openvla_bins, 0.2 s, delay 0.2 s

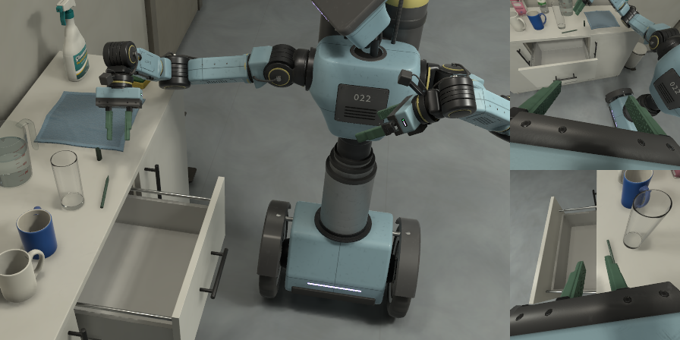R -349 -88 1738, -2 100 -3, -100 -2 -2, 34. L 264 -100 1519, -71 23 67, 53 -46 71, 110. Camera 2023, 2 -76 -65

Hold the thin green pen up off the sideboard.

118 158 142 132 128 126 79 128 128 128 128 128 128 255
